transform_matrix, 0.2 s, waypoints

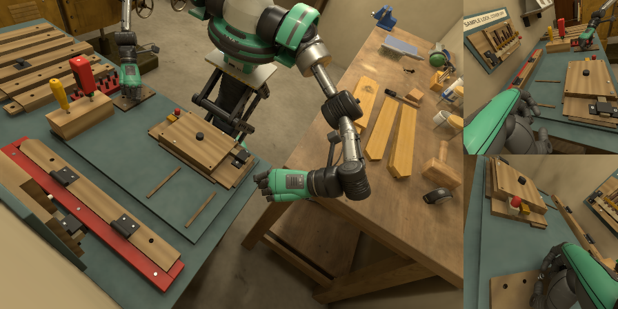R 394 -213 827, 6 9 -99, 63 77 11, 10, tips 18 29 106, 18 64 108, 7 43 74, -10 40 66, -22 39 60. L 504 403 989, -28 -23 -93, -57 82 -3, 12, tips 18 -28 107, 18 -66 108, 7 -44 74, -10 -40 66, -21 -39 59. Base. Camera 907 410 1515, -61 -20 -77, -54 82 21
right matrix: -0.771 0.634 0.064 0.394 0.637 0.766 0.089 -0.213 0.007 0.109 -0.994 0.827; gripper: 0.010; thumb: 0.018 0.029 0.106; index: 0.018 0.064 0.108; middle: 0.007 0.043 0.074; ring: -0.010 0.040 0.066; little: -0.022 0.039 0.060
left matrix: -0.771 -0.573 -0.279 0.504 -0.526 0.819 -0.231 0.403 0.360 -0.031 -0.932 0.989; gripper: 0.012; thumb: 0.018 -0.028 0.107; index: 0.018 -0.066 0.108; middle: 0.007 -0.044 0.074; ring: -0.010 -0.040 0.066; little: -0.021 -0.039 0.059
base: 0.000 0.000 0.000

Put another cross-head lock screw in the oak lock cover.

right matrix: -0.770 0.634 0.064 0.394 0.638 0.765 0.088 -0.213 0.007 0.109 -0.994 0.825; gripper: 0.009; little: -0.021 0.039 0.060
left matrix: -0.771 -0.573 -0.278 0.504 -0.526 0.819 -0.231 0.403 0.360 -0.031 -0.932 0.989; index: 0.018 -0.065 0.108; little: -0.022 -0.039 0.058
